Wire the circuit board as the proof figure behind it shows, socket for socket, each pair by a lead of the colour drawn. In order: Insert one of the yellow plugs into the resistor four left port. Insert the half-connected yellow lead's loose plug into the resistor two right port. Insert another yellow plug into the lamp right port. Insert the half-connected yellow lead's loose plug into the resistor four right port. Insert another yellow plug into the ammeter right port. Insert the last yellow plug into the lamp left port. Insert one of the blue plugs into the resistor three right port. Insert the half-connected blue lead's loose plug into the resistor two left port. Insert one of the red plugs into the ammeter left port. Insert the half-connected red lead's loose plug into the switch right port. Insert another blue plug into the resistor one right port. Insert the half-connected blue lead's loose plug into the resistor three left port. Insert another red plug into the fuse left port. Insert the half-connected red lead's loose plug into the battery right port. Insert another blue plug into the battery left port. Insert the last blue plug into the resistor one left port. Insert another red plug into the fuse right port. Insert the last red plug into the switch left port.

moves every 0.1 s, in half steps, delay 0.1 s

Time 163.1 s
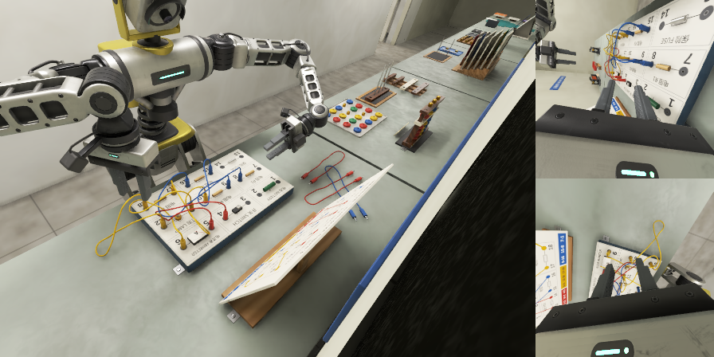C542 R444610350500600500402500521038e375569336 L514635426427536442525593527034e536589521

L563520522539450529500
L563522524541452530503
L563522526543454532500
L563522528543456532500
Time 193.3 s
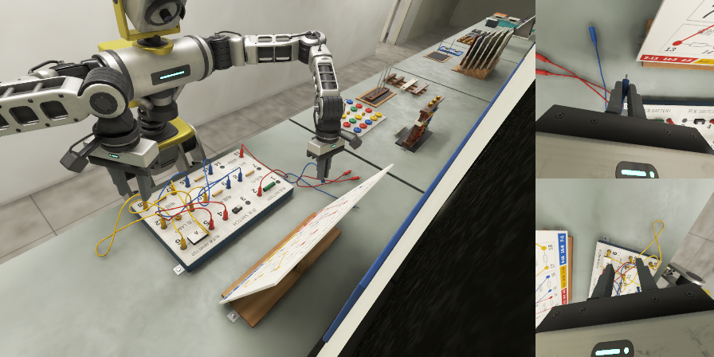C542 R444610350500600500402500521038e375569336 L555641412508599488422499438011e543573490

L423476527543488538500
L421478525543488538500
L423484525543488538500e492496446
L425494521541490538500e492506448
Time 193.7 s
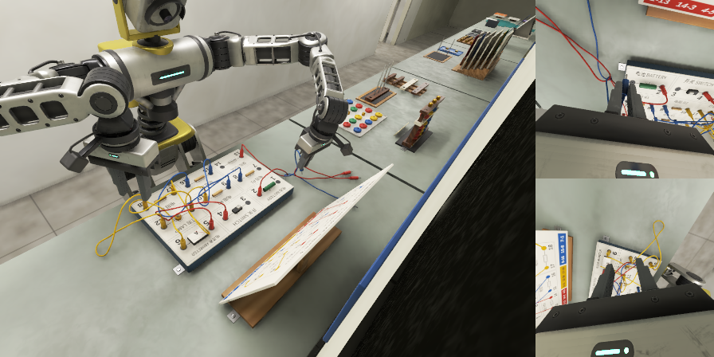C542 R444610350500600500402500521038e375569336 L538636418480596519428499430011e542571479

L435522518535492533500e494524454
L449552514527494527500
L474564507513496515500
L492560502
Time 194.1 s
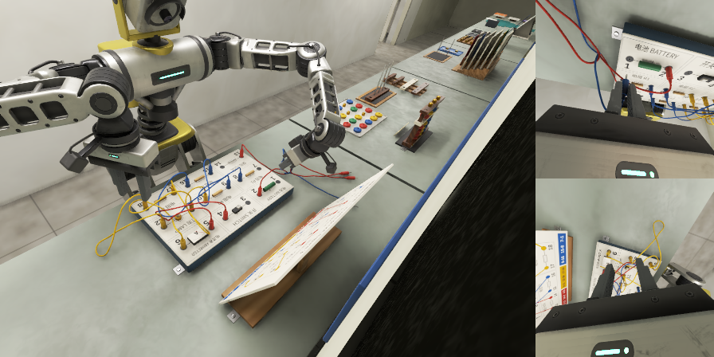C542 R444610350500600500402500521038e375569336 L526643421458582539432500426011e540575469

L500540500500500500500
L500520500
L500508500
hold
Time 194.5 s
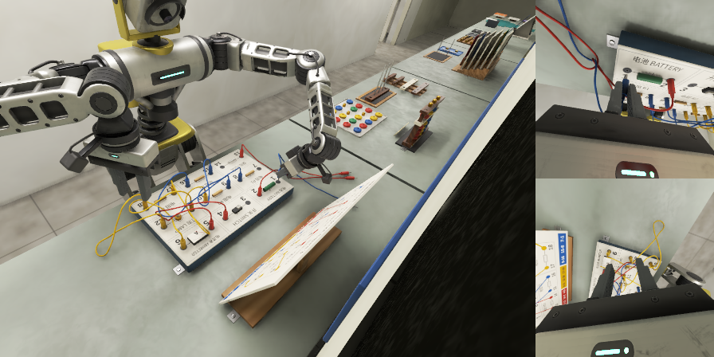C542 R444610350500600500402500521038e375569336 L525650421458582539432500426011e540580467

hold
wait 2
L502502498
L502506498
L500510500
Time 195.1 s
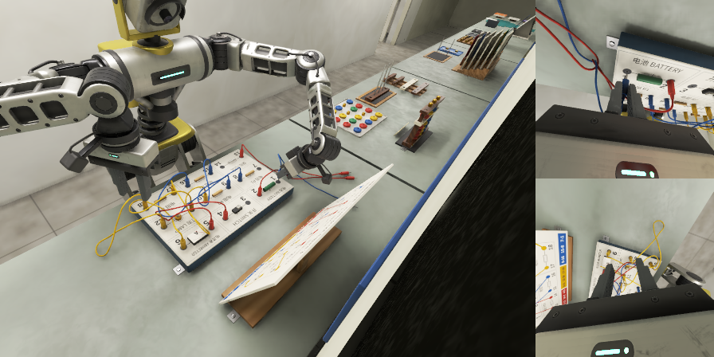C542 R444610350500600500402500521038e375569336 L526651421458582539432500426011e540581467

L500512500
L500512500
L500512500
L500512500
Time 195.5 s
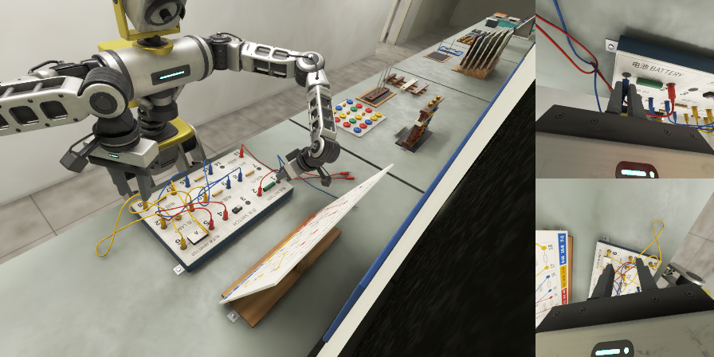C542 R444610350500600500402500521038e375569336 L526653421458582539432500426011e540582466

L500512500
L500514500
L500514500
L500516500
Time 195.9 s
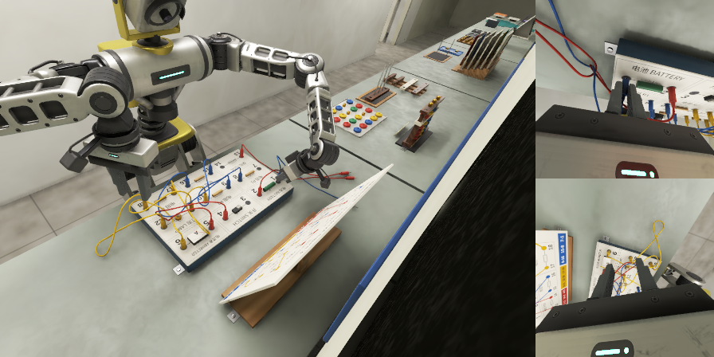C542 R444610350500600500402500521038e375569336 L525655421458582539432500426011e540583466

L500520500
L500520500
L500520500
L500524500
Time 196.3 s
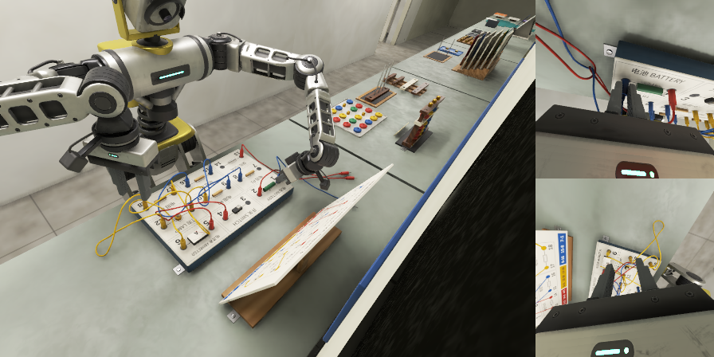C542 R444610350500600499402500521038e375569336 L525656421457581539432500426011e540584466

L500528500
L502502500500500500500
L502502500498500498500
hold
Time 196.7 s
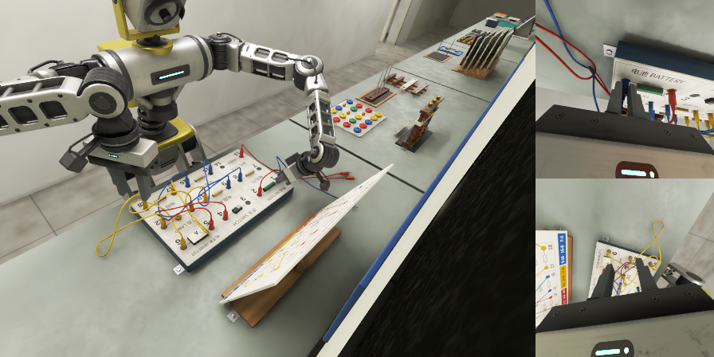C542 R444610350500600500402500521038e375569336 L525656421457581540432500427011e540584465

hold
hold
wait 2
L502502500498500498514
hold
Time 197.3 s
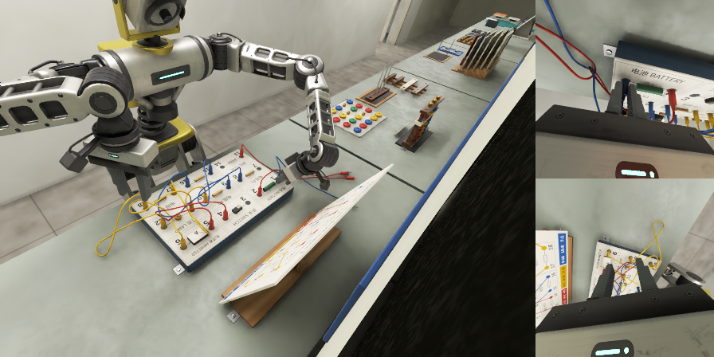C542 R444610350500600500402500521038e375569336 L525656421457581539432500426011e540584466

hold
L500500500
hold
hold
L506482494
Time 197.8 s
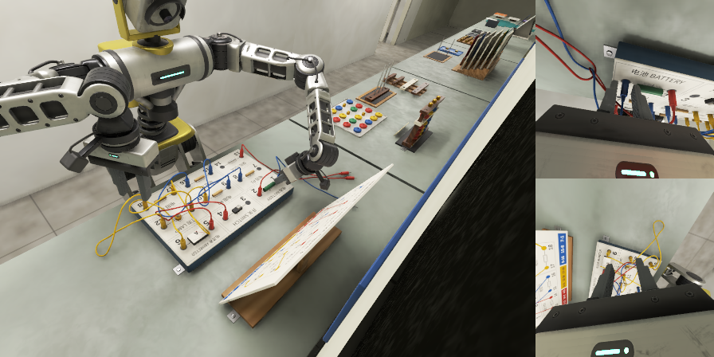C542 R444610350500600500402500521038e375569336 L526656421458582539432500426025e540584466

L513460486
L519436479
L519424471498500498506
L516432451488498488500
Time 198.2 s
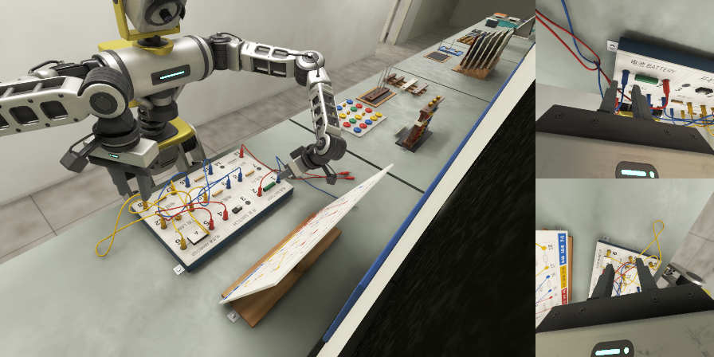C542 R444610350500600500402500521038e375569336 L529646418458582539432500426026e540580465

L513452430481498479505
L507478420477498475500
L503498424477498475500
L500506448483500481500
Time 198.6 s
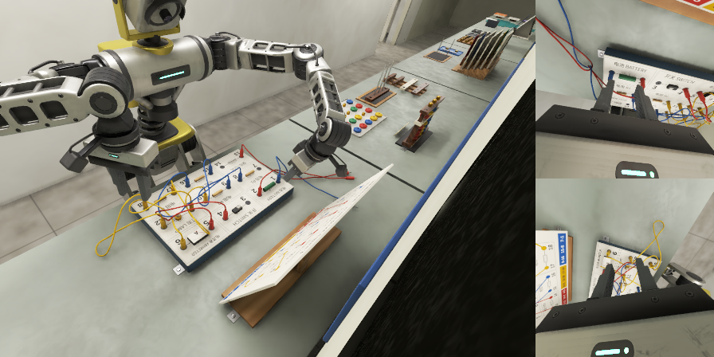C542 R444610350500600500402500521038e375569336 L531638403471592526433500425036e537574460

L501506472490500490500
L502504488494500496500
L500502496498500498503
hold
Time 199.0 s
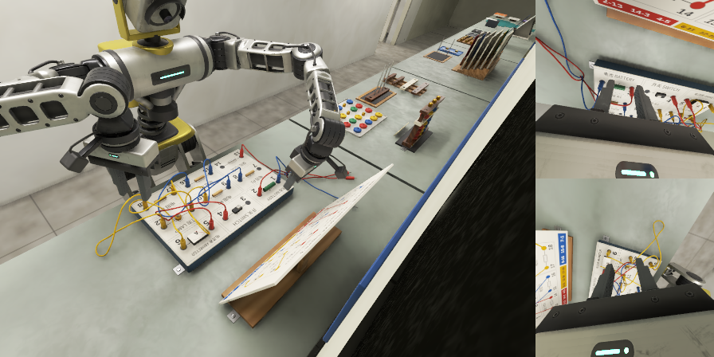C542 R444610350500600500402500521038e375569336 L531639398478596519433500426036e536573457

hold
hold
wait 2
L514502507490504496500
L530506513480508489500
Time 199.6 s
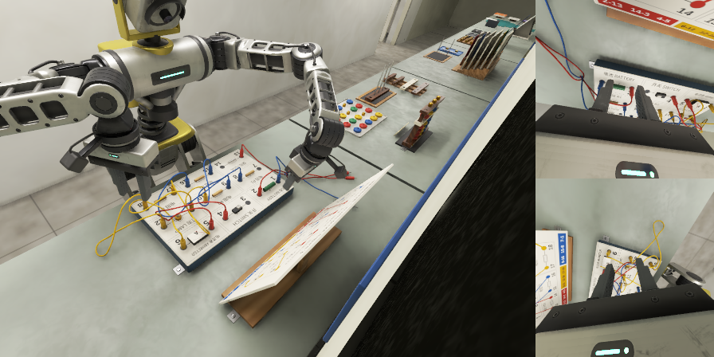C542 R444610350500600500402500521038e375569336 L531639398478596519433500426039e536573457

L545510522469514483500
L557512526459518478500
L565510526455518476500e522494609
L567510527455518474500
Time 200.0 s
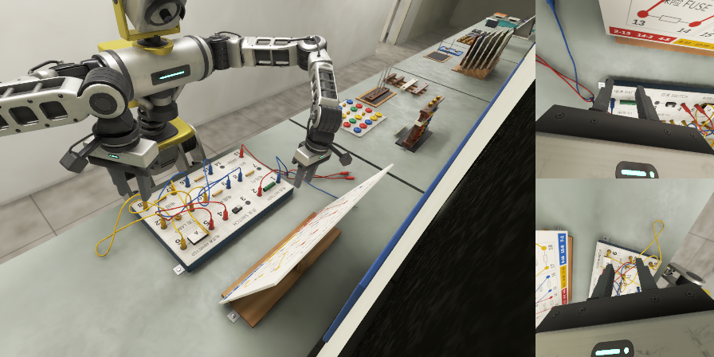C542 R444610350500600500402500521038e375569336 L542641402492600496425492435039e541571472

L567510527455518474500
L567510527453518474500
L569510527453514472500
L573510527455510472500
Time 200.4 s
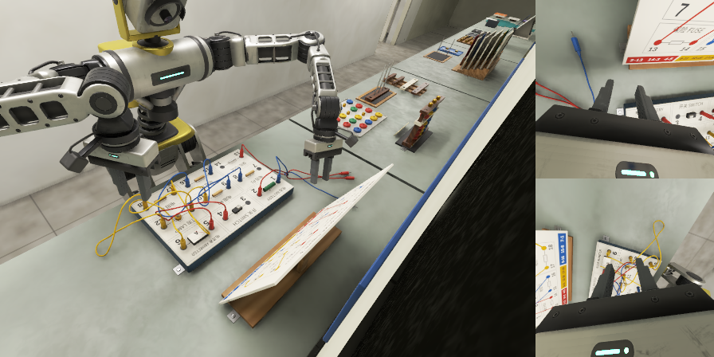C542 R444610350500600500402500521038e375569336 L556643408509592462415487449039e543574495

L577512525457506470500
L579516525457500466500
L573522519463492469500
L566528512471486471500
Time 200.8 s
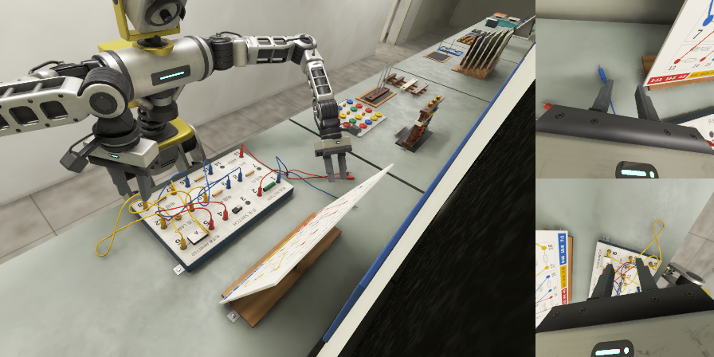C542 R444610350500600500402500521038e375569336 L572646414527572436411493454039e539582513

L554534504479484477500
L538542497487486483500
L524536493494490490500
L512522492
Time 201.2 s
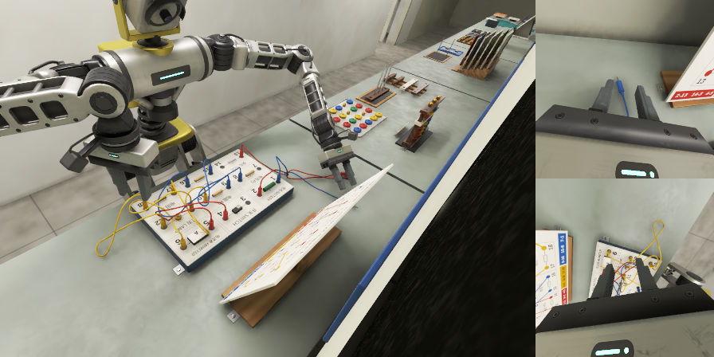C542 R444610350500600500402500521038e375569336 L582654414543558431416499446039e538592515

L506508496500498498500
hold
hold
L500502498500500500495
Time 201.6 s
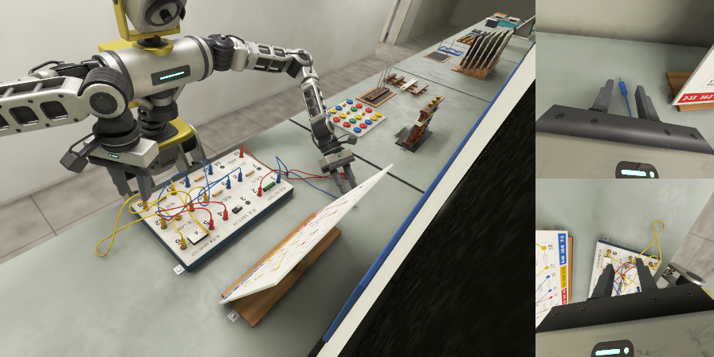C542 R444610350500600500402500521038e375569336 L584656414545557432416500445039e538595514

L502514492500504500500
L507530484500508500500
L511542478500506500500e501532474
L511546476500504500500e499542472
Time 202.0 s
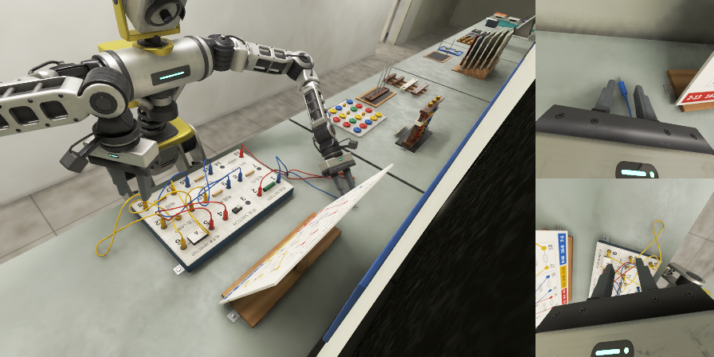C542 R444610350500600500402500521038e375569336 L585660411542557430415500448034e539596512

L509536484
L506518490500500500497
hold
hold
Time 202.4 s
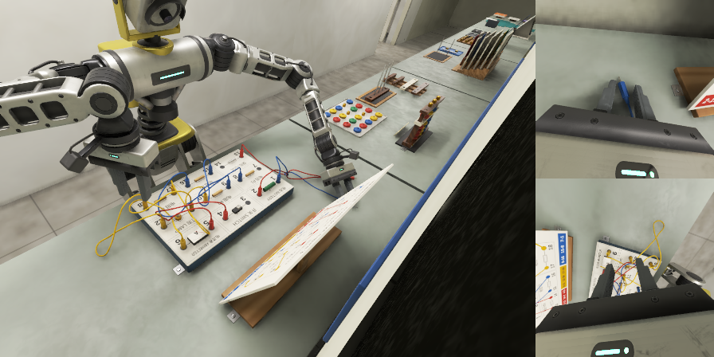C542 R444610350500600500402500521038e375569336 L586666408542557430414499449031e539602507

hold
L500502500500500500469
hold
hold
hold
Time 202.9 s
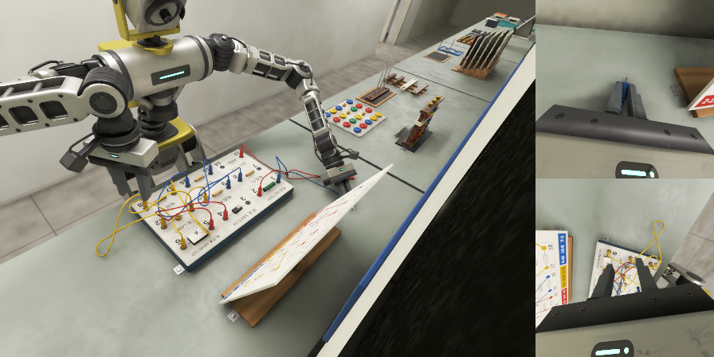C542 R444610350500600500402500521038e375569336 L586666408542557429414499449011e539603507

hold
hold
L496476502502500500500
L488448504506502502500
L468420507514506505500
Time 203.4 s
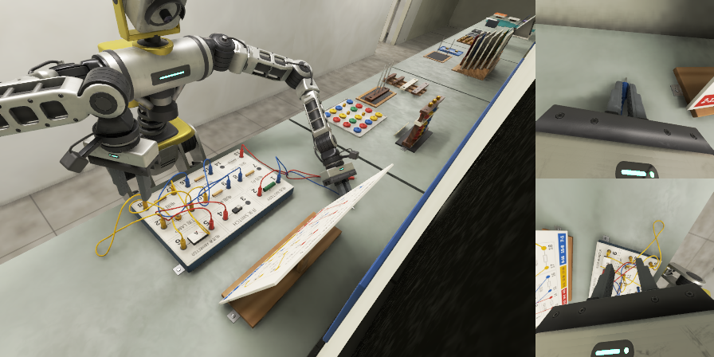C542 R444610350500600500402500521038e375569336 L586665408542558430414500449011e539602507

L445412516526508509500
L423420525536512513500
L407432531543518518500
L399448532549522518500
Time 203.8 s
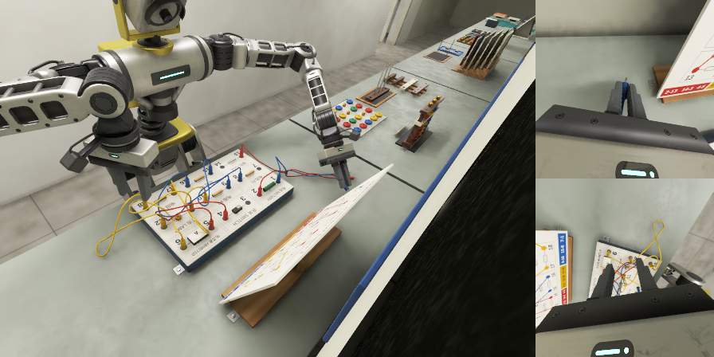C542 R444610350500600500402500521038e375569336 L575647411534571438411503454011e540587512

L399458532551524516500
L403468532552526514500
L405474532552526512500
L409478533552526510500
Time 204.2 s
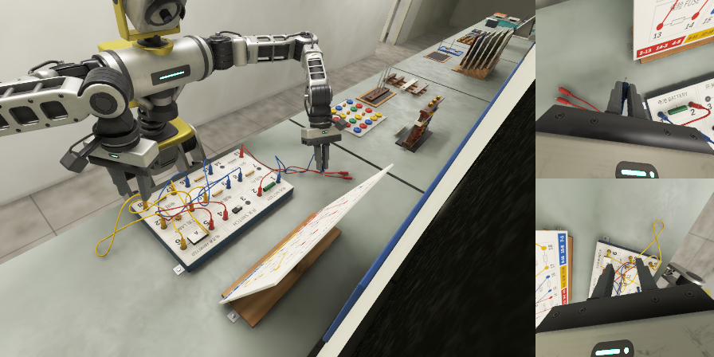C542 R444610350500600500402500521038e375569336 L554638418517592464404506471011e540578510

L411482533554524510500e508462434
L413488533554524508500
L417490531552524506500
L419494531552524504500
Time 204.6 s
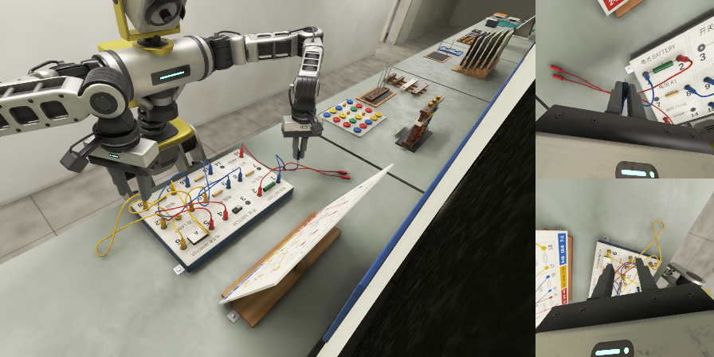C542 R444610350500600500402500521038e375569336 L535634425507600498401507492011e542571497

L421500531552524504500
L423508529552524502500
L427520527552522500500
L441544522544518500500e482518403
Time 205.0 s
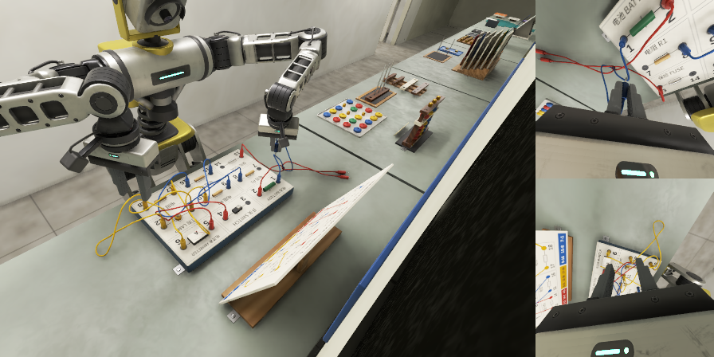C542 R444610350500600499402500521038e375569336 L518634432508594535401504512011e541568478

L457568516532512499500
L478572509518506501500
L492562504
L500540500
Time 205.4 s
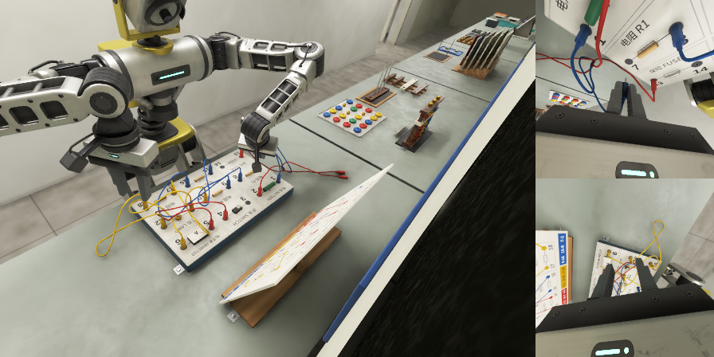C542 R444610350500600500402500521038e375569336 L509646436513582556402500522011e538575461

L500522498
hold
L500502500
hold
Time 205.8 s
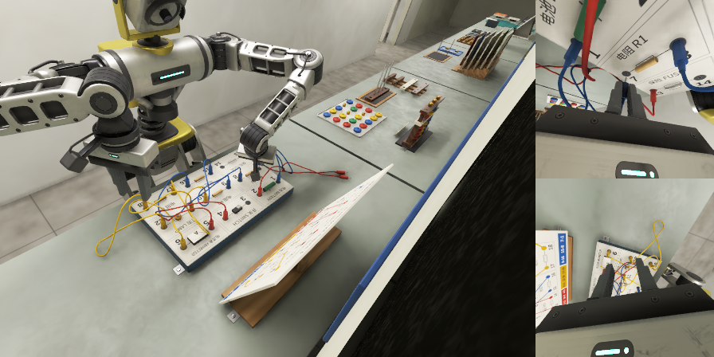C542 R444610350500600500402500521038e375569336 L509652436512582556402500522011e538578460

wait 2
L502502500
L502504500
L500508502
L500510500
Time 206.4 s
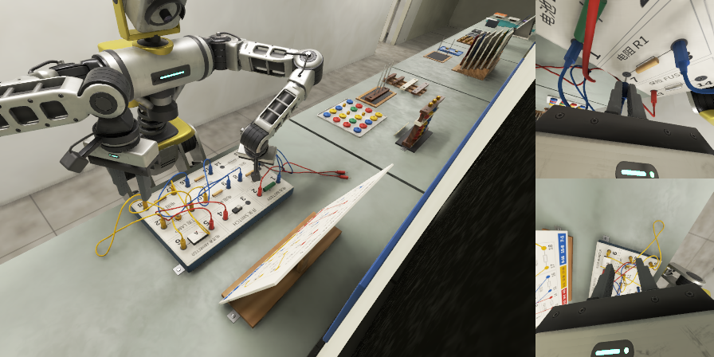C542 R444610350500600500402500521038e375569336 L509653436512582556402500522011e538578460

L500510500
L500510500
L500512500
L500514500
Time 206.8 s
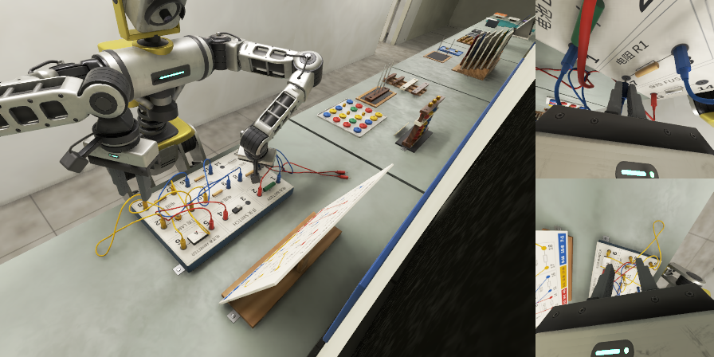C542 R444610350500600500402500521038e375569336 L509655436512582556402500522011e538579460

L500514500
L500514502
L500514502
L500518502498500500500
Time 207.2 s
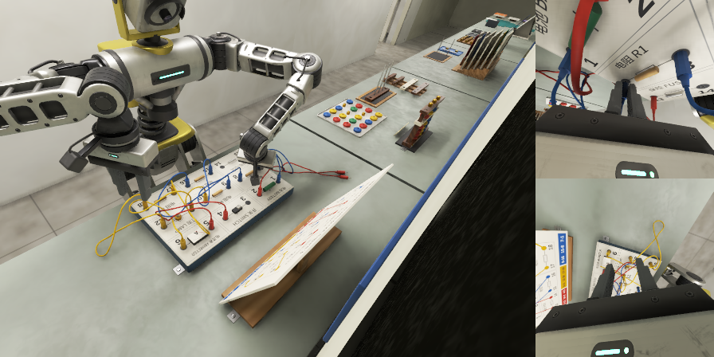C542 R444610350500600500402500521038e375569336 L509656436513582556402500522011e538581459

L500522502
L500522502
L500522502
L500526502
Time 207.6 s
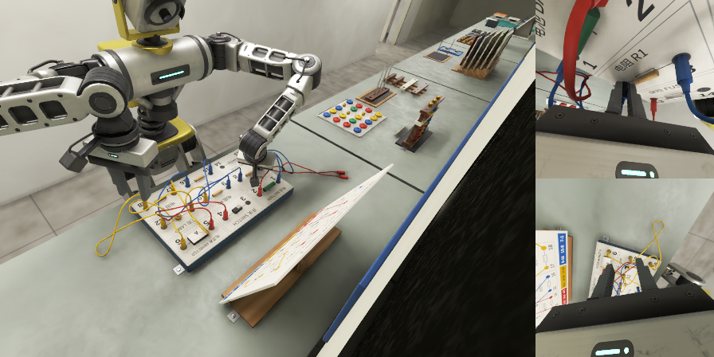C542 R444610350500600499402500521038e375569336 L509657436513581557402500522011e537581459

L502502500498500502500
hold
hold
hold
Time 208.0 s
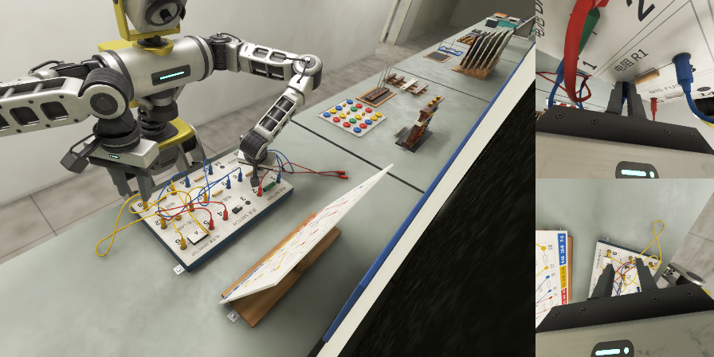C542 R444610350500600500402500521038e375569336 L509657436512581557402500522011e537582459

hold
hold
L500500500498500500514
hold
hold
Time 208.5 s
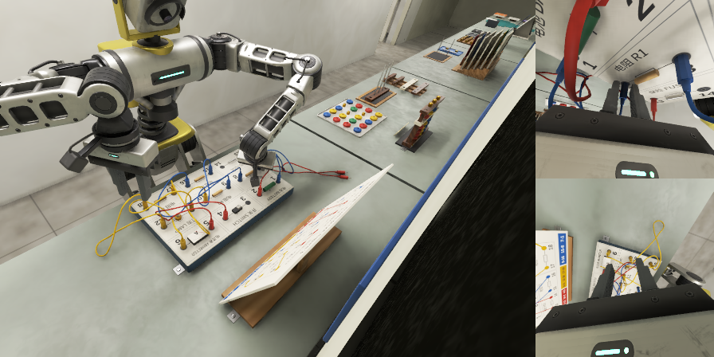C542 R444610350500600500402500521038e375569336 L509657436513582556402500522025e538581459

hold
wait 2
L498478490
L497454476498500500500
L510440452486498503500
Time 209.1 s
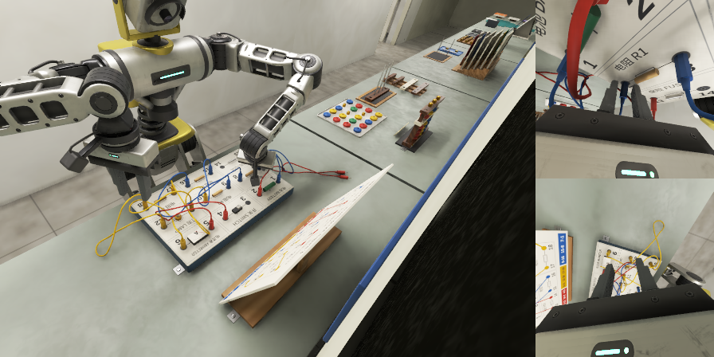C542 R444610350500600500402500521038e375569336 L509656435512582556402500522025e538581459

L526440435472494509500
L547460428458492512500
L559484426447490514500
L565498430443488514500
